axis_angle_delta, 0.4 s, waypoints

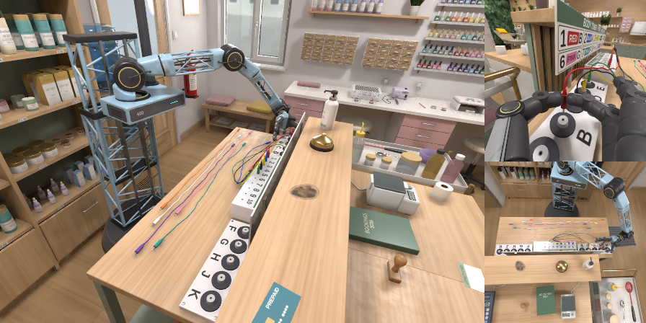R 696 501 87, 67 -73 -14, -74 -67 0, 4, tips 0 -16 158, 30 95 176, 0 12 160, -30 95 176. Camera 1168 -727 682, -46 72 -52, 83 56 4

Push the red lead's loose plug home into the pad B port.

position: 0.0 0.1 -0.2; rotation: 0.72 0.69 0.09 0.8; gripper: 0.0; thumb: 0.0 1.0 -0.7; index: 0.0 0.1 -0.1; middle: 0.0 -1.6 -1.0; ring: 0.0 0.0 0.0
